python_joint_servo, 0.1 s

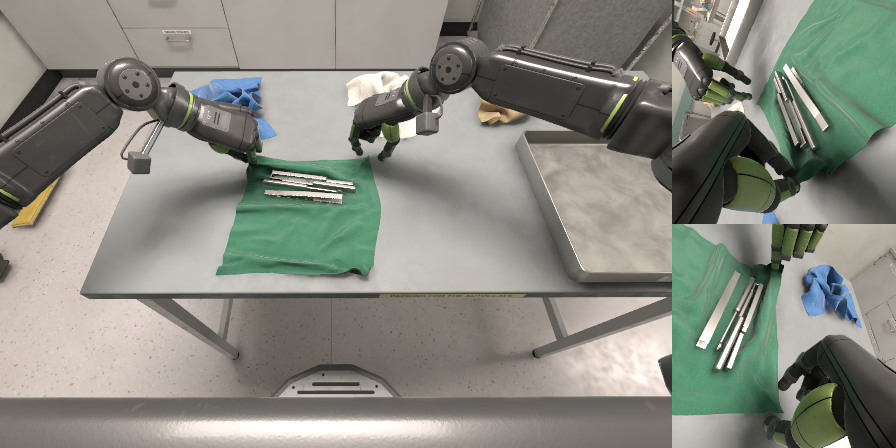R joints 84 34 -94 83 103 -47 -29, 543 -68 864, 1 1 -100, 34 94 1, 16, tips 15 25 124, 16 69 126, 7 44 75, -10 40 66, -21 39 59. L joints 59 47 -59 92 96 -63 -71, 527 165 867, 35 -7 -93, 12 99 -3, 0, tips 15 -39 125, 17 -52 126, 6 -45 63, -10 -43 56, -22 -42 51. Torso joints 373. Base. Head 0 58. Camera 92 0 1327, 53 0 -85, 0 -100 0
right.servo_j([1.463, 0.593, -1.637, 1.444, 1.791, -0.825, -0.503])
right.gripper.move(0.016)
right.move_thumb(0.015, 0.025, 0.124)
right.move_index(0.016, 0.069, 0.126)
right.move_middle(0.007, 0.044, 0.075)
right.move_ring(-0.010, 0.040, 0.066)
right.move_little(-0.021, 0.039, 0.059)
left.servo_j([1.023, 0.827, -1.021, 1.602, 1.670, -1.093, -1.246])
left.gripper.move(0.000)
left.move_thumb(0.015, -0.039, 0.125)
left.move_index(0.017, -0.052, 0.126)
left.move_middle(0.006, -0.045, 0.063)
left.move_ring(-0.010, -0.043, 0.056)
left.move_little(-0.022, -0.042, 0.051)
torso.move(0.373)
base.move(0.000, 0.000, 0.000)
head.move(-0.002, 1.013)

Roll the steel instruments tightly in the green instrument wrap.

right.servo_j([1.437, 0.564, -1.624, 1.397, 1.813, -0.837, -0.570])
right.gripper.move(0.007)
right.move_thumb(0.015, 0.028, 0.124)
right.move_index(0.016, 0.065, 0.125)
right.move_middle(0.007, 0.044, 0.074)
right.move_ring(-0.011, 0.040, 0.066)
right.move_little(-0.021, 0.039, 0.060)
left.move_thumb(0.018, -0.070, 0.110)
left.move_index(0.022, -0.021, 0.110)
left.move_little(-0.021, -0.041, 0.052)
